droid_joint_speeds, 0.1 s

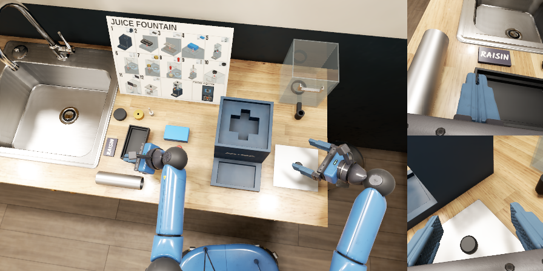R joints 26 6 98 52 -87 110, 550 -249 101, 53 62 -58, 76 -65 0, 94. L joints -6 17 75 -54 -85 -97, 581 346 57, 19 79 -58, 97 -24 0, 3. Torso joints 792. Base. Camera 339 75 992, 32 1 -95, -5 -100 -2

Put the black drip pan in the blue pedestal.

[0.00, 0.00, 0.00, 0.00, 0.00, 0.00, 0.00, -0.28, -0.72, 1.21, 0.17, 0.30, -0.77, 1.00, 0.000, 0.000, 0.000, 0.00]
